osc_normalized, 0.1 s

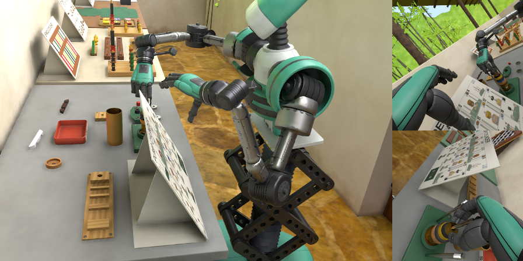R 477 -114 980, 0 1 -100, 17 99 1, 18, tips 15 29 125, 24 63 126, 6 61 125, -10 40 66, -21 39 60. L 409 206 1118, 31 -52 -80, -41 69 -60, 96, tips 15 12 123, 21 -106 124, 4 -106 125, -13 -107 122, -28 -104 102. Base. Camera 584 1169 1536, -20 -86 -46, -98 19 7

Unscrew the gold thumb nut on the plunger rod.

[-0.002, 0.000, 0.022, -0.004, 0.000, -0.052, 0.71, 0.002, 0.009, -0.002, -0.001, -0.007, -0.001, 0.000, 0.000, 0.000, 0.000, 0.000, 0.000, 0.000, 0.000, 0.000, 0.000, 0.000, 0.000, 0.000, 0.000, 0.000, -1.00, 0.000, 0.000, 0.000, 0.000, 0.000, 0.000, 0.000, 0.000, 0.000, 0.000, 0.000, 0.000, 0.000, 0.000, 0.000, 0.000, 0.000, 0.000]
